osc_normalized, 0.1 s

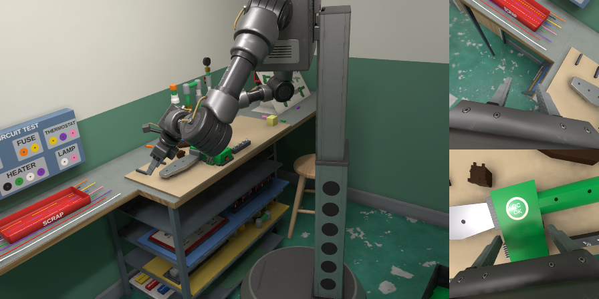R 414 -146 70, 16 -7 -98, -39 -92 0, 94. L 480 289 186, 57 0 -82, 0 -100 0, 50. Base. Camera -134 1411 797, 27 -87 -41, -96 -26 -8

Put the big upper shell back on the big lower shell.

[0.011, -0.018, 0.032, 0.000, 0.000, -0.007, -0.71, 0.000, 0.000, 0.000, 0.000, 0.000, 0.000, 0.09, 0.000, 0.000, 0.000]
